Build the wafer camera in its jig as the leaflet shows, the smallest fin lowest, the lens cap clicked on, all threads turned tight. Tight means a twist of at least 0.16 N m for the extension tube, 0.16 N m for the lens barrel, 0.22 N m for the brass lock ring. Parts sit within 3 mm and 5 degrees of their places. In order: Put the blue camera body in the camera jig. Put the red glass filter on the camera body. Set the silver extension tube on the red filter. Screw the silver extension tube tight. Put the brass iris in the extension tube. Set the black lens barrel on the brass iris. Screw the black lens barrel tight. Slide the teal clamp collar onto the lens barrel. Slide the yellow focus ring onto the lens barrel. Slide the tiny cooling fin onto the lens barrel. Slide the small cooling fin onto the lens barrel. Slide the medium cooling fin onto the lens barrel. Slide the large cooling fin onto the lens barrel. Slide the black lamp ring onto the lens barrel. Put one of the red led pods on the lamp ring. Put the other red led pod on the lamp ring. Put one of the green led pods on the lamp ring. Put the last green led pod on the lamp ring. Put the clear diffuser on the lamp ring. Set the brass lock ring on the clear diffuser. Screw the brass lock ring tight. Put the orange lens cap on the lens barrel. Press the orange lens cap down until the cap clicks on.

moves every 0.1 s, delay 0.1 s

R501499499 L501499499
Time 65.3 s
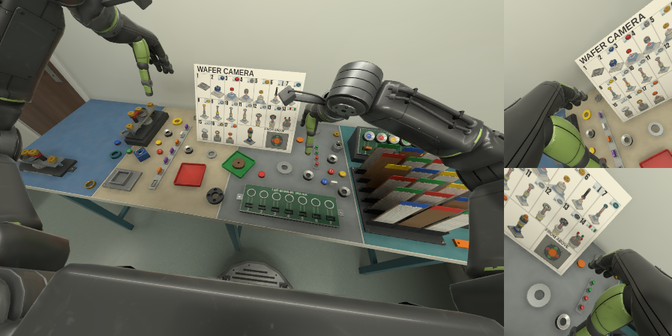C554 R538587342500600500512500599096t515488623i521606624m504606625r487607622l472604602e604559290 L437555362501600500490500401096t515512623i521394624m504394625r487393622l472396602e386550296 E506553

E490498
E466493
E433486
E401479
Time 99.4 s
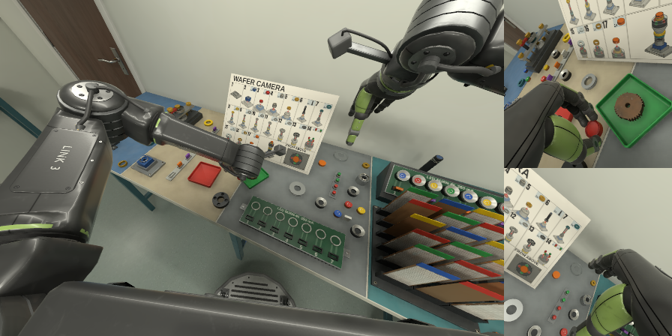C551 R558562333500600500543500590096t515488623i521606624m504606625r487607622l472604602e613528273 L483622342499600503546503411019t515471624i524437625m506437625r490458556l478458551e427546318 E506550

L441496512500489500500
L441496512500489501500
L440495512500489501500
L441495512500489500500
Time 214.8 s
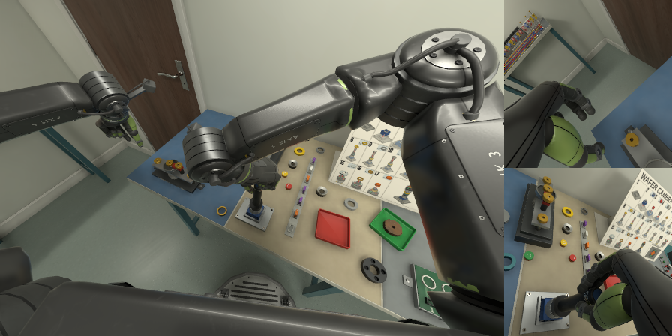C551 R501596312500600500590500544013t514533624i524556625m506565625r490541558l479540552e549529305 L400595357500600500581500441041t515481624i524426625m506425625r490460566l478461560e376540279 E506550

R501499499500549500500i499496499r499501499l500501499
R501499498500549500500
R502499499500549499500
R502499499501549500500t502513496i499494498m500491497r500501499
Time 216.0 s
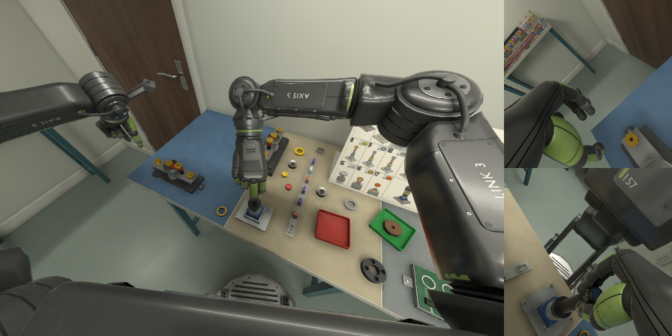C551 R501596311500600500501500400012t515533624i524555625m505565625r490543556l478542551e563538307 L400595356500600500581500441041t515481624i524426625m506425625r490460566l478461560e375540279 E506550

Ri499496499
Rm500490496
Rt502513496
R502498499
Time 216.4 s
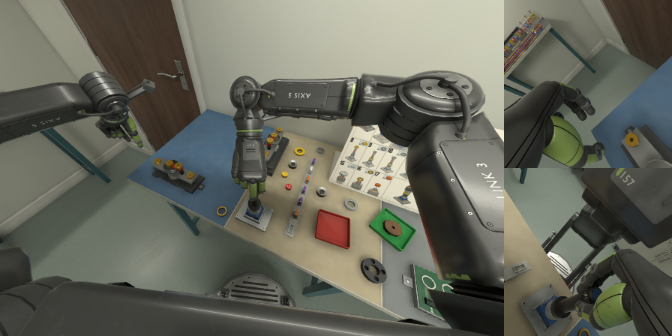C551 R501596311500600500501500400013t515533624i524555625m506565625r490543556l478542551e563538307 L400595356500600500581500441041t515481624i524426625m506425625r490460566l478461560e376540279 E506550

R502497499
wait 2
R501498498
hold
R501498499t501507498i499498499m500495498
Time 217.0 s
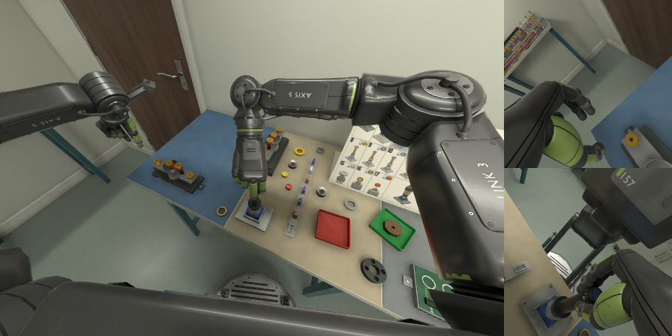C551 R501595311500600500501500400013t515533624i524555625m506565625r490543556l478542551e563538307 L400595356500600500581500441041t515481624i524426625m506425625r490460566l478461560e376540279 E506550

R500497501t501500500i500500501m500499500
R500497501t500498500i500502500m500502500
Rt500496500i500504500m500504500
R501498499500493500500t499491500i501513500m500509499r500499502l500499501
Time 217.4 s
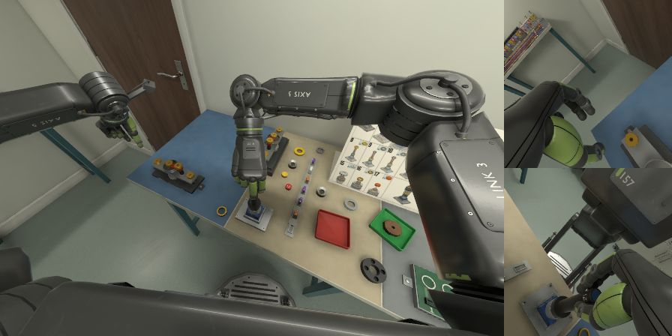C551 R501595312500600500501500400016t516531624i524557625m506567626r490543556l478542551e563538307 L400595356500600500581500441041t515481624i524426625m506425625r490460566l478461560e376540279 E506550

R500499499500479500500t499491500i501515500m500507500r500497503l501497503
R499500499500465500500i500511500m500501500r500498506l500498505
R499500499500456500500t500498500r500499504l500499503e472508502
R500499499501453500500i499501500r500500503l500500502
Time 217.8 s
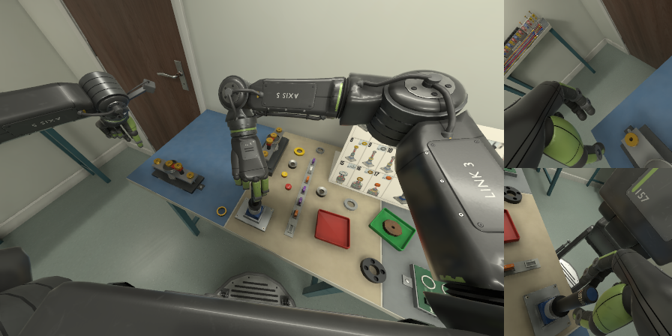C551 R500595312500600500530500405035t515522624i525571625m506574626r490540559l478539554e556538307 L400595356500600500581500441041t515481624i524426625m506425625r490460566l478461560e375540279 E506550

R501499498501451500500r500500502l501500502e478494498
R501499498500451500500r500500502e481483495
R501499498500451500500i500499500r500500502e486483495
R501499498500451500500r500500502l500500502
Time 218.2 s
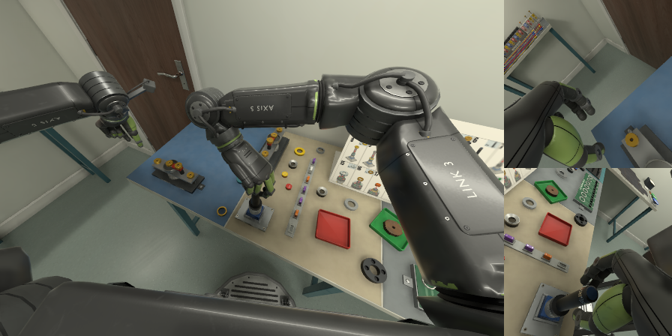C551 R500595312500600500586500449035t515522624i524572625m506571625r490540563l479539557e547536307 L400595356500600500581500441041t515481624i524426625m506425625r490460566l478461560e376540279 E506550

R501499498500451500500r500500502
R501500498500451500500r500500502l500500502e504489497
R501500498499451500500
R501499498499451500500
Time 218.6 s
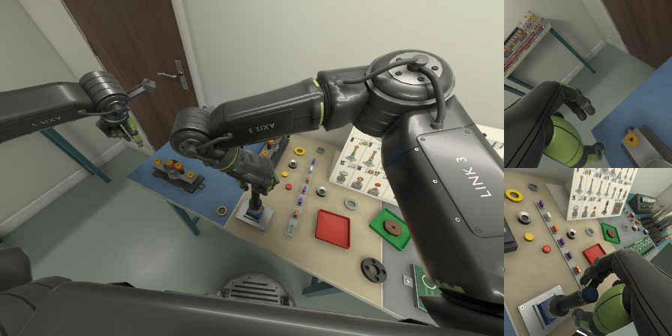C551 R500595312500600501598500520034t515522624i524571625m506571625r490540565l478539559e547531305 L400595356500600500581500441041t515481624i524426625m506425625r490460566l478461560e376540279 E506550

R501499497500451501500e520481494
R501499498500451501500e525477491
R502499498500451500500
R502499498500451500500
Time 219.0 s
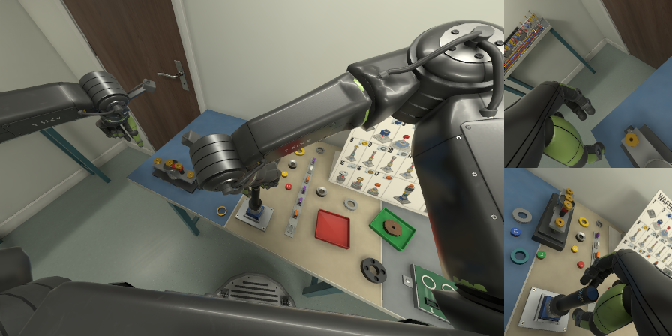C551 R500595312500600500551500586034t515522624i524571625m506571625r490540566l478539560e560523302 L400595357500600500581500441041t515481624i524426625m506425625r490460566l478461560e376540279 E506550

R502499498499451500500
R502499498499451500500
R502499498500451501500e551510487
R502499498500451501500
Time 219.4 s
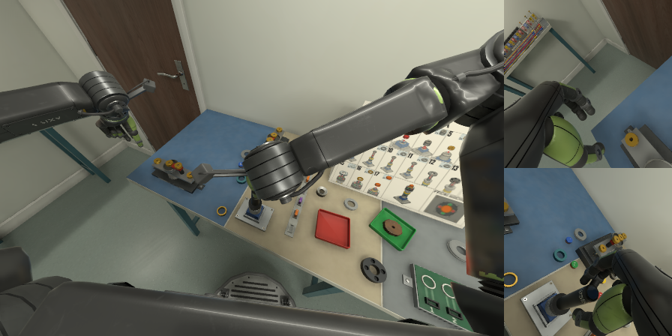C551 R500595311500600499489501599034t515522624i524571625m506571625r490540566l478539560e575525300 L400595357500600500581500441041t515481624i524426625m506425625r490460566l478461560e376540279 E506550

R502499499500453501500
R501499500500462501500e528505486
R501499500500481501500
hold
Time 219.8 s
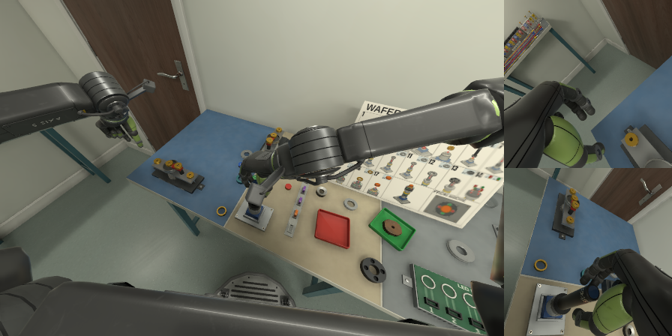C551 R500595311500600501427500568034t515522624i524571625m506571625r490540566l478539560e593528293 L400595357500600500581500441041t515481624i524426625m506425625r490460566l478461560e375540279 E506550

hold
hold
hold
hold
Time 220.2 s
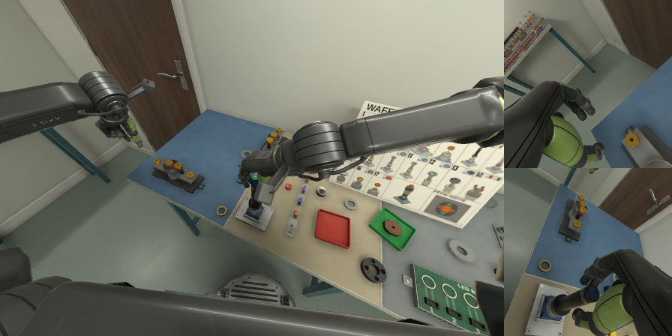C551 R500595311500600500426500567034t515522624i524571625m506571625r490540566l478539560e593528293 L400595357500600500581500441041t515481624i524426625m506425625r490460566l478461560e375540279 E506550

R501500499
hold
R501500499
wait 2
R501500499t500504500i500495500m500495500
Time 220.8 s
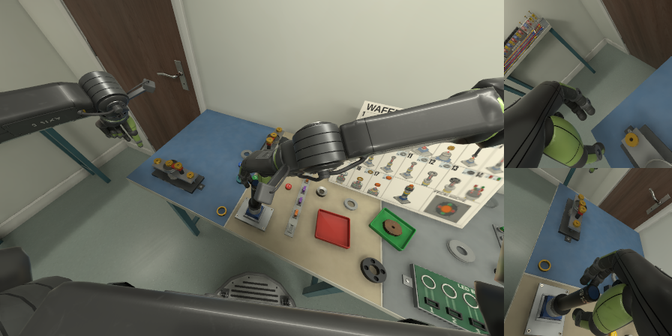C551 R501595311500600500426500568034t515522624i524571625m506571625r490540566l478539560e593528293 L400595357500600500581500441041t515481624i524426625m506425625r490460566l478461560e375540279 E506550

hold
R501500499t500504500i500495500m500495500
Rt500504500i500495500m500494500
Rt500504500i500495500m500499500
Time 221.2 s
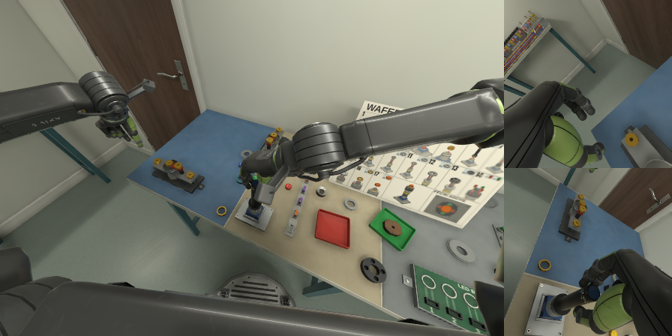C551 R501595311500600500426500568025t515526624i524566625m506566626r490540566l478539560e593529293 L400595357500600500581500441041t515481624i524426625m506425625r490460566l478461560e375540279 E506550

Rt500504500i500494500
Rt500504500i500494500
R501499498500502500500t500501500i499498500m500498500
R501499499500514500500t501507498i499496498m500495498r500500499l501500499
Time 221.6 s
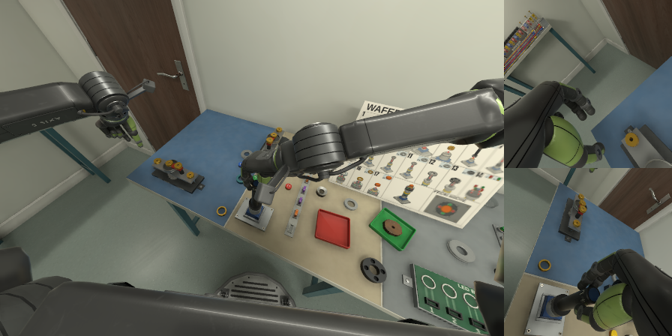C551 R501595311500600500427500568019t515529625i525561626m506566626r490540566l478539560e593529293 L400595357500600500581500441041t515481624i524426625m506425625r490460566l478461560e375540279 E506550

R500500499500528500500t502514496i498493497m500492497r500500497l501500497
R500500499500539499500t502518494i498491496m500491496e465488514
R500499500500546499500t502513496i499494498m500493498r500500497l501500497
R500499500501550500500r500500497l501500497
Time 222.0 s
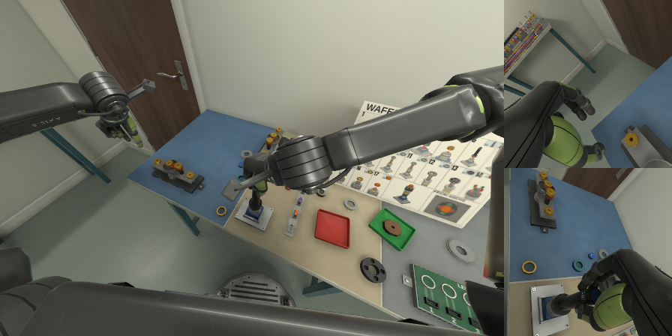C551 R500596311500600499472501596016t514531624i523560625m506564625r490540563l479539557e580525298 L400595357500600500581500441041t515481624i524426625m506425625r490460566l478461560e375540279 E506550

R500499500501550500500t503515495i499494498m500492497r500500497
R501499500500550499500t503517494i498492497m499491496r500500497l500500498e449494508
R501499500500550499500t503519494i498491497m499489496r500500497l500500498
R501499499501549500500t503518494
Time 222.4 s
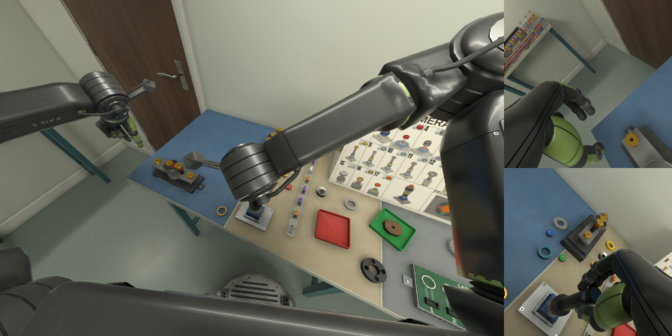C551 R500595312500600500545500589015t515532624i523560625m506564625r490540559l479539554e559522302 L400595357500600500581500441041t515481624i524426625m506425625r490460566l478461560e376540279 E506550

R501499499501549500500t502512496i499495498m500493497r500501498l500501498e469520509
R501499500500549500500
R501499500500549500500
R501499500500549499500r499501499l500501499
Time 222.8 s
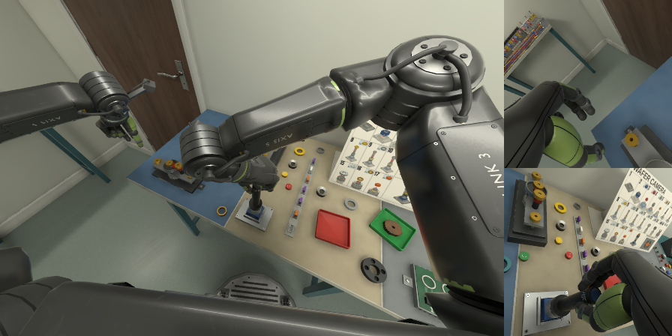C551 R500596312500600500594500535016t515531623i524560625m506564625r491541557l479540552e548529305 L400595357500600500581500441041t515481624i524426625m506425625r490460566l478461560e376540279 E506550

R501498499500549500500
R502498499501549500500r500501499
R502498499501549500500r500502499l500501500
R502498499500549500500
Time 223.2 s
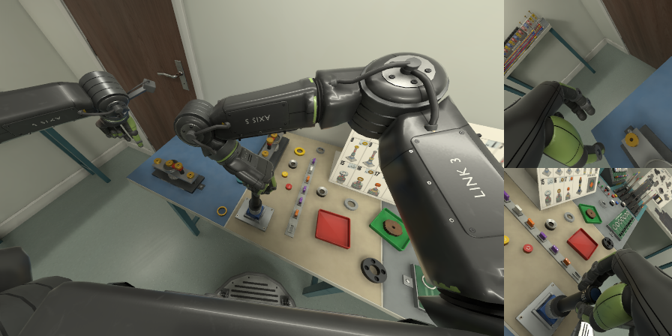C551 R500596312500600500593500463016t515531623i524560625m506564625r490542556l478541551e546534306 L400595356500600500581500441041t515481624i524426625m506425625r490460566l478461560e376540279 E506550

R502498499500549500500e513517505
R502498499500549500500
R502498499500549500500
R502498499500550499500t503513496i499494498m500492497e527499499
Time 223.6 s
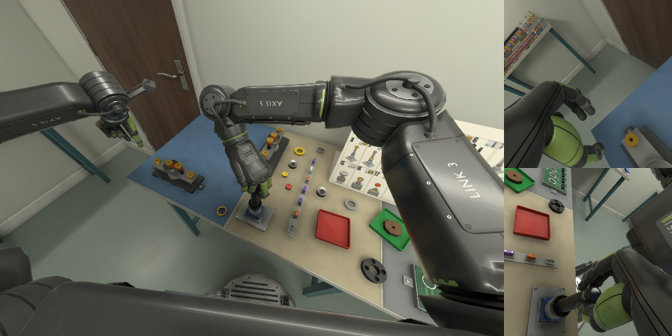C551 R501596312500600500544500410016t515531623i524560625m506564625r490543556l478542551e554539307 L400595356500600500581500441041t515481624i524426625m506425625r490460566l478461560e376540279 E506550

R502498498500546500500
R501498498501528500500t503515496i499493498m500491497
R501498498500510500500t503517495i499492498m500490496
Rt502515495i499493498m500491496
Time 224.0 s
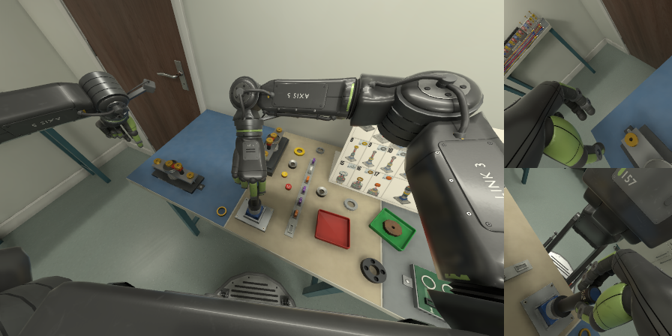C551 R501596312500600500501500400016t515532624i524560625m506564625r490543556l478542551e562538307 L400595356500600500581500441041t515481624i524426625m506425625r490460566l478461560e375540279 E506550

Rt502512496i499495498m499492496
R501498499m499492497
hold
R502497499
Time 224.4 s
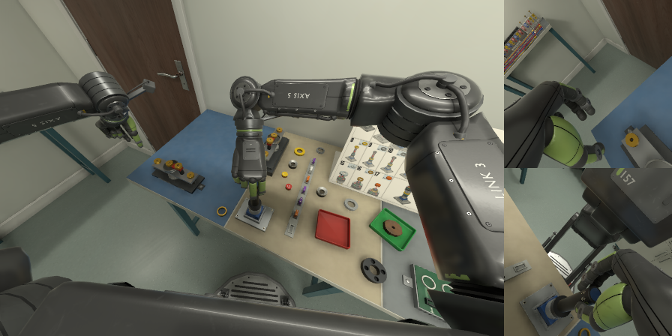C551 R501596312500600499501499400016t515531624i524560625m506564625r490543556l478542551e563538307 L400595356500600500581500441041t515481624i524426625m506425625r490460566l478461560e376540279 E506550

hold
R501497499
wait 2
R501497499t501506498i499498499m500496498
R502496499t500501500i500500501m500499500
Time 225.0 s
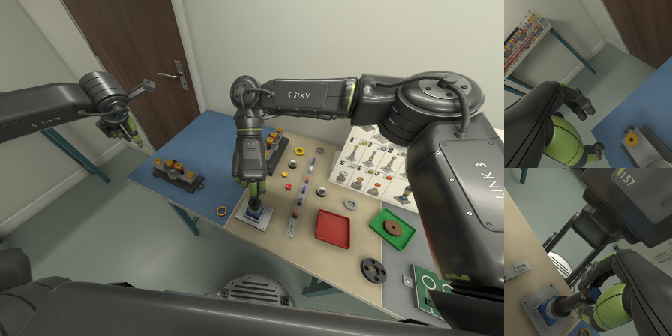C551 R501596312500600499501499400016t515531624i524560625m506564625r490543556l478542551e563538307 L400595356500600500581500441041t515481624i524426625m506425625r490460566l478461560e376540279 E506550

Rt500498500i500502500m500502500
R501498499500498500500t500496500i500504500m500504500
R500499499500486500500t500493500i500510499m500507499r500499502l500499501
R500499500501472500500i500510500r500498504l500500503
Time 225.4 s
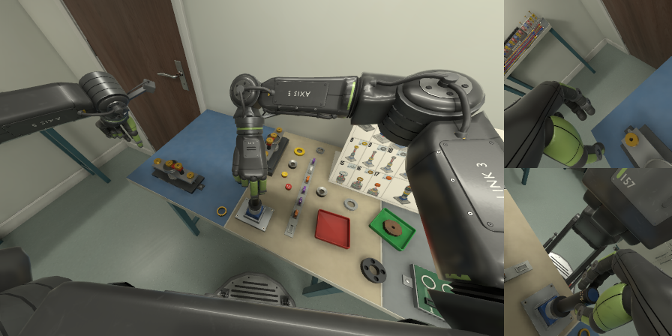C551 R501595312500600499510499401025t515527624i524565625m506569625r490543556l478542551e560538307 L400595356500600500581500441041t515481624i524426625m506425625r490460566l478461560e375540279 E506550

R500500499501460500500m500503500r500499503l500499503
R500500499500454500500i500502500r500499506l501498506
R500499499500452500500
R500499498500451500500r500499505l500500503e479492497
